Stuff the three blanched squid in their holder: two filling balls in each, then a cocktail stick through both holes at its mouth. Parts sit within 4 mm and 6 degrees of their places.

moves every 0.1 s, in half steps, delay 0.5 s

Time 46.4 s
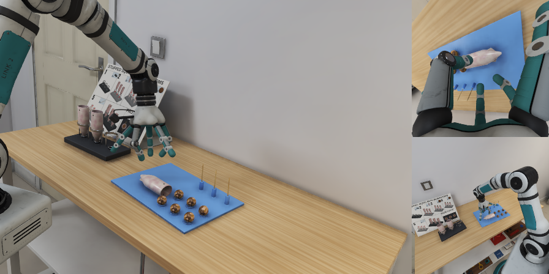C520 R473611500506598482558511581057t500464647i612463629m521529646r478530646l388464630e417499439

R508512493504506506500
R504504495
R501502498
hold
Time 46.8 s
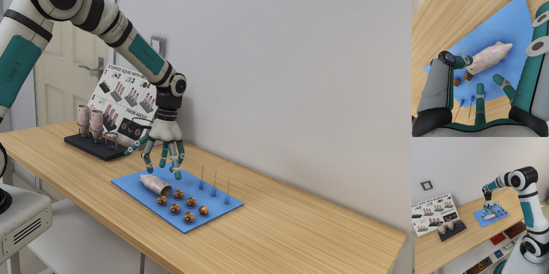C520 R479617495491599490568513573057t500464647i612463629m521529646r478530646l388464630e426501438

hold
R499498497502502501500
hold
R499498497500500500500
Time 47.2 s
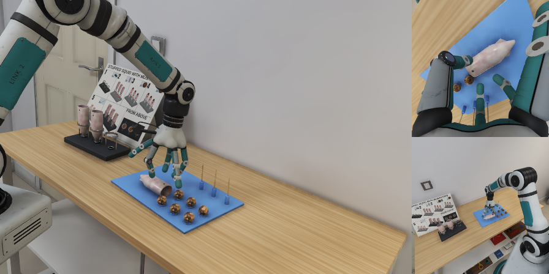C520 R481619494488599492569514571057t500464647i612463629m521529646r478530646l388464630e428502438

R499502497
R498520499
R498540499
R498548499
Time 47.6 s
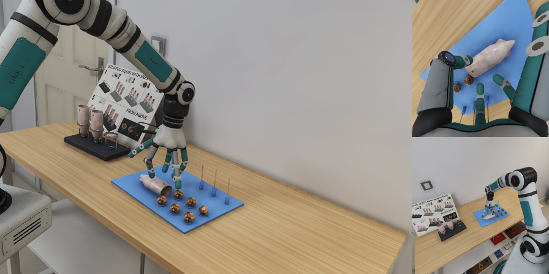C520 R480619494488599493570514570057t500464647i612463629m521529646r478530646l388464630e428502438

R501542498
R499524497
R499506497
hold
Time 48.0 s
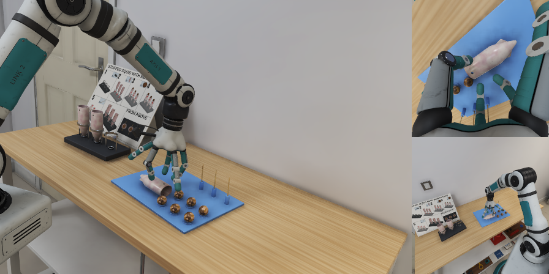C520 R480625495488599492570514570057t500464647i612463629m521529646r478530646l388464630e429504440

hold
hold
hold
R498498499
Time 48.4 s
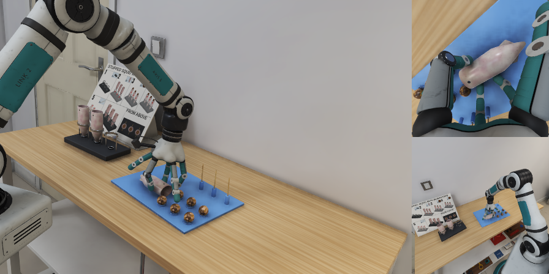C520 R480630494488599492570514570057t500464647i612463629m521529646r478530646l388464630e431506442

R497498501
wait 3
Rt500504499m498498500r502498500l499500499
Rt500508500m496495501r504495501
Rt500511500m494492500r506493500
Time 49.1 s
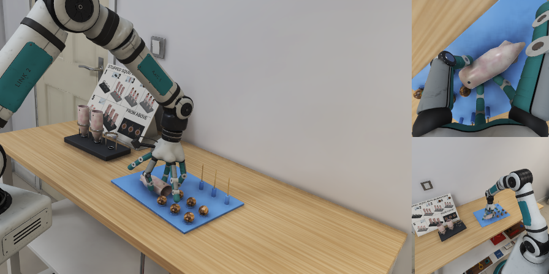C520 R480630495488599492570514571057t500464647i612463629m521529646r478530646l388464630e431506442

Rt500503500m494491500
Rt500504498m499497498r501497498
Rt500511494i497501503m497494496r503493496l501500500
Rt500518492i495502505m494491494r505490495l504501503
Rt500518491i494502505m493488494r506488495l506502505
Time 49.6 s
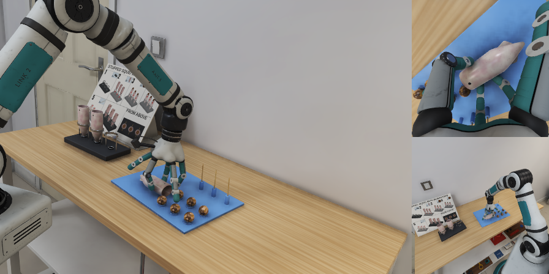C520 R480630495488599492570514571049t500468648i612463629m518526648r481527647l389464631e431506442

Rt500517492i494502505l505501504
Ri494502505l503501502
Rt500516493i494502505m495487495r506488495l502500501
Ri494502504
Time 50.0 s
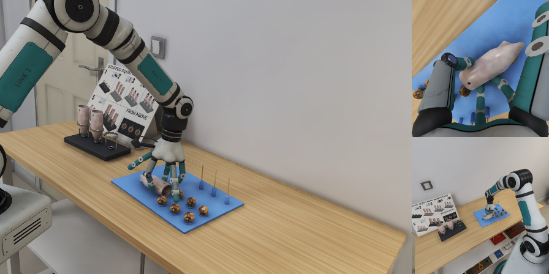C520 R480630495488599492570514570046t500469646i610464632m516525646r482526646l394466635e431506442

Ri494502504m496487495l499500500
R498484499496496494500i494502504r505488495
R498460499491488482500i493502504
R494444504487482476500
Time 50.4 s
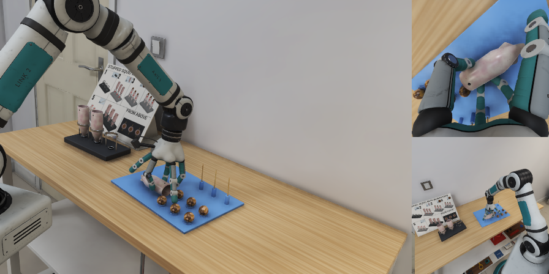C520 R480630495488599492570514570045t500470646i603467638m516525646r482526646l402468641e431506442

R488444507485480475500m496487495l501500501
R482454514485478475500i497501501l502501501
R478464523486478473500i497501501r504488496
R473472529485476475500
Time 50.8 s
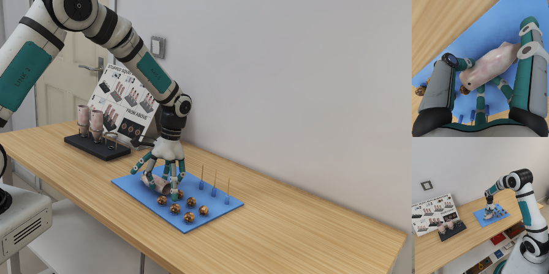C520 R480626495494599489567512573045t500470646i597469642m517525646r483525646l401468640e428504441

R469476532484474477500i498501501l503501501
R466482535487474476500l504501502
R465484536490474475500
R464486534490474475500r503487495l505501502
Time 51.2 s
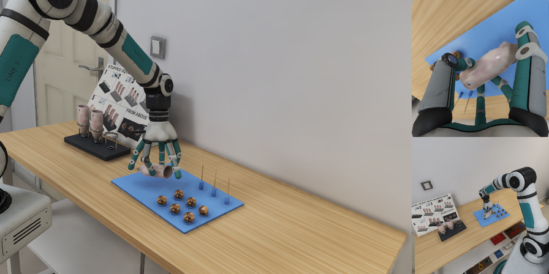C520 R477616498516596479557508582045t500470646i591470644m517525646r483525646l402469641e419500440

R464486534492476476500
R465484536492476476500
R465484536494474475500m497486495l502501501
R465486536494474475500
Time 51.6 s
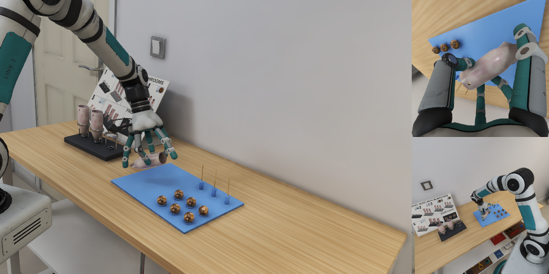C520 R471612506539589476541507591045t500470646i589471645m517525646r483525646l406470643e412499443

R466486535497474474500
R465486536497474474500
R463484535499474475500
R463484535501474474500
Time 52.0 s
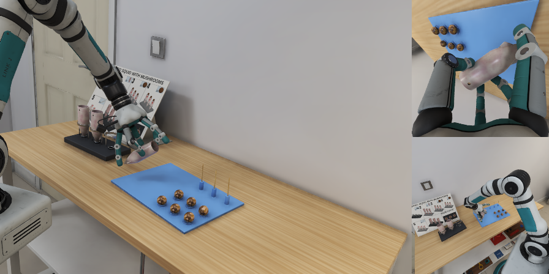C520 R463608514559578480524507597045t500469646i589471645m517524646r482525646l410471644e405500446

R466484535501472474500
R465484536503472475500
R465484536505474476500
R464484538505472476500m497487495r502488496
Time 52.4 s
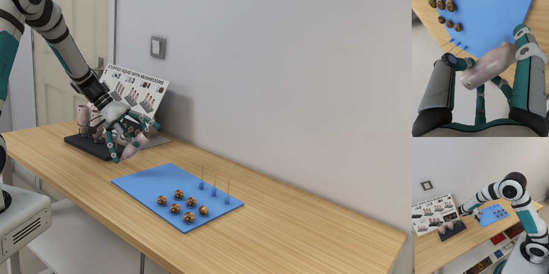C520 R455605523576564492505507600045t500469646i589471645m517524646r483525646l411471645e399501449

R464484538507472477500
R464484538509472478500
R464484538510470478500
R461484539511470481500
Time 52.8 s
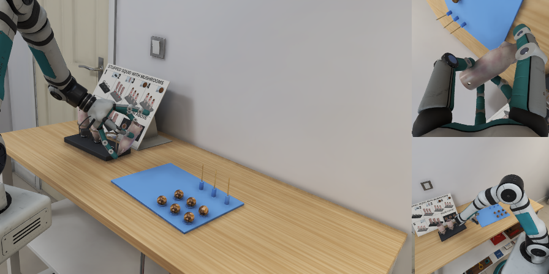C520 R446601533588546512484505599045t500469646i589471645m517524646r483525646l411471645e394501450

R463482540513470482500
R462480542513470482500t500517492m498486495r502487496
R462480542515470483500
R463482540516472485500
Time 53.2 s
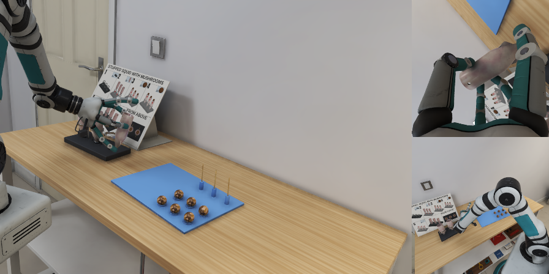C520 R438597542589530535463503593045t500469646i589471645m517524646r482525646l411471645e390503452

R468486534512474488500
R477488524508480493500
R487490514506488496500
R495494506505494498500
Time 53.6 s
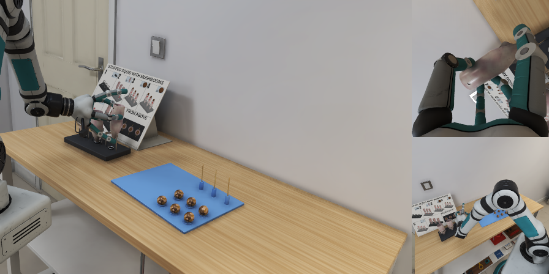C520 R429593553582514556443500582045t500469646i589471645m517524646r482525646l411471645e387504454

hold
R501498498r500487496
hold
hold
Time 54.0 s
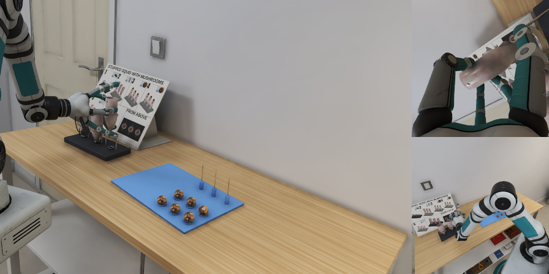C520 R424591558575507566434498575045t500469646i589471645m518524646r483525646l411471645e387505456

hold
hold
R504498497
hold
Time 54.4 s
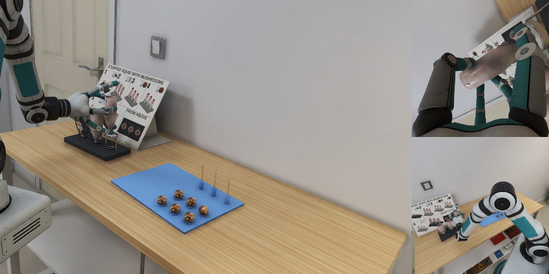C520 R424591559574505567433497574045t500469646i589471645m517523646r482524646l411471645e387506456

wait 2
R502512496502498496500
R503528495503496495500
R503534499502498496500
R503530504
R505530509
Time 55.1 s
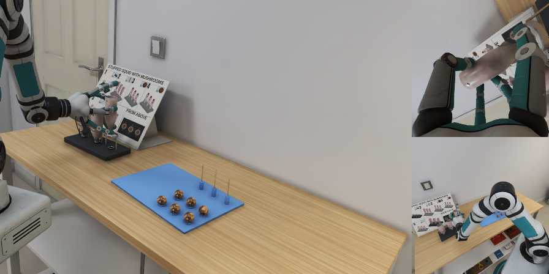C520 R424591559574506567433498574045t500469646i589471645m517523646r482524646l411471645e387505456

R504528511t500518492m499487495
R502526505
R501524498502500501500
R502524496
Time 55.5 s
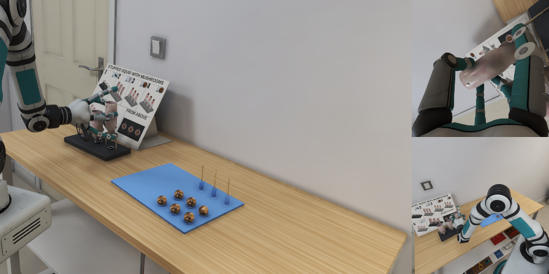C520 R424597559573503568432499573045t500469646i588468645m517523646r482524646l411471645e386510461

R502522496
R502516496
R501510498
hold
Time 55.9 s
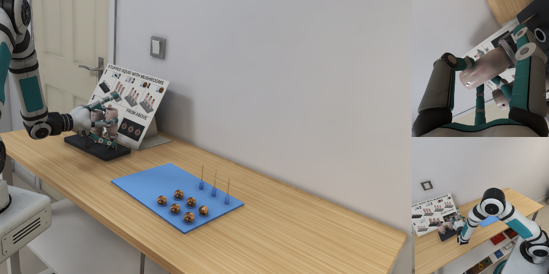C520 R424604560573503568432498573045t500469646i589471645m517523646r482524646l411471645e386514466

hold
hold
R502490496501500503500
R502478496
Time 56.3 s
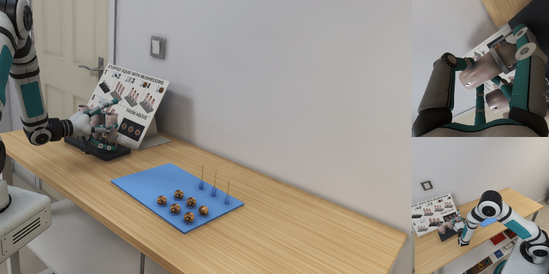C520 R424607560573502568432498573045t500469646i589471645m517523646r482524646l411471645e385517469

R502478496
R500490496502500501500
R499506497
R501514498
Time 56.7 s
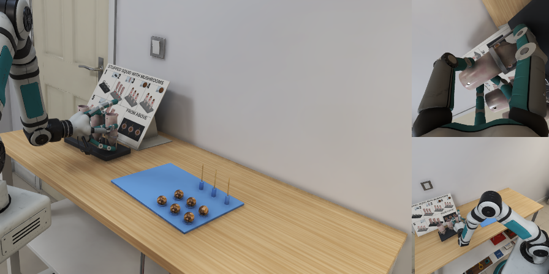C520 R424606560573502568432498573045t500469646i589471645m517523646r482524646l411471645e385516468

R502516496t500519491m500487496
R502512496
R501506498
hold
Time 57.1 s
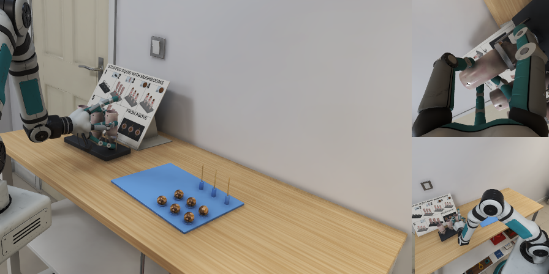C520 R424606560573502568432497573045t500469646i589471645m517523646r482524646l411471645e385515467

hold
R501500498t500514494m500490497r502492498
R501502498t500505498i501500500m500496499r500497499
Rt500499500i501500500m500501500r499500500
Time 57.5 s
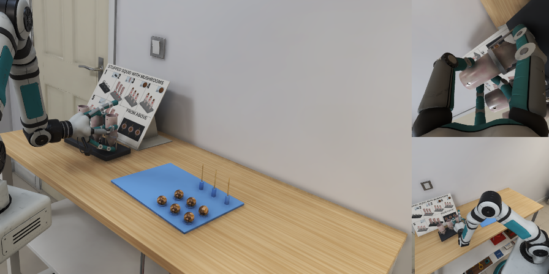C520 R424608560573502568432497573045t500469646i588471646m517523646r482524646l411471645e385517469

Rr499500500
Ri502500499m501501500r499500500
Rt500500499r499500500
R504494497t500498500m503502500r497502500
R501490494t500498499i503500499
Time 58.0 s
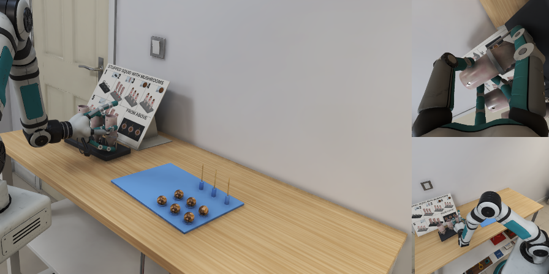C520 R424609560573502568432497573047t500467647i586471647m518524646r482525646l411471645e385517469

R483478476500502500500i502500499
R469470458496504500500t500500499i508498496m501501500l493498497
R487470449484508497500t500501500i511497494l489496494
R516476448474512494500i513496492m500501500r500501500l487496492
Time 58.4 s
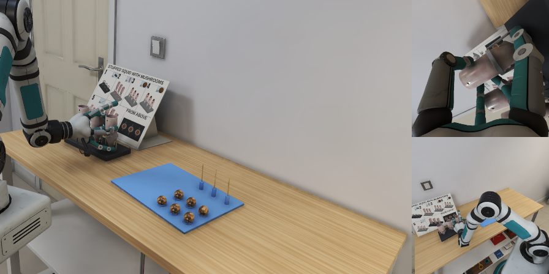C520 R424609560573503568432497573050t500465647i586471646m519526646r481526646l411471645e385517469

R534480452469514494500t500500501i513496492l487496491
R538482454467516495500i512496492m500501500l488496491
R540482453466516497500i510497493l491497493
R542484454468514498500i507498494l493497494
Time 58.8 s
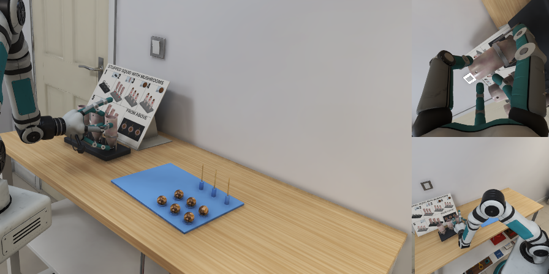C520 R421603551576507564435504576054t500465646i595469642m520528646r479528646l404469642e383511463

R542486454467512500500i504499496
R545486453465512503500
R546488451466512506500i504499496
R548492452468512507500i504499496
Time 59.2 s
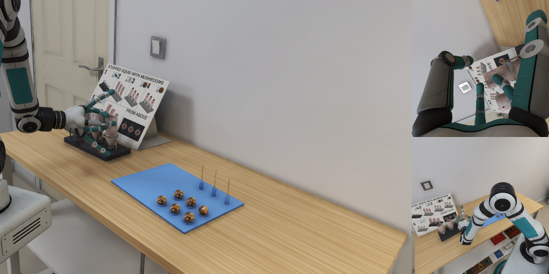C520 R430600541583518552444526579055t500464647i609465633m520528646r479528646l391465632e386504454

R548494452467510509500i504499496
R550496451468510511500i504498496
R553498450467508513500
R555500451468508516500
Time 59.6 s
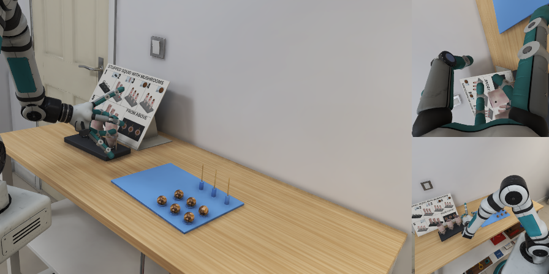C520 R440598531586532539450545574055t500464647i609465633m520528646r479529646l388463630e391498444

R555504451470506517500
R557508450471504519500
R561512447472504522500
R565514449473504525500
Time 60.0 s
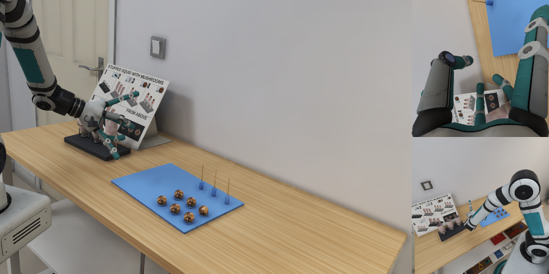C520 R451598520585547523450559564055t500464647i611464631m520528646r479529646l388463629e395495437

R567520448474500525500
R571524445478498527500
R573530444480498528500
R576536443482494529500
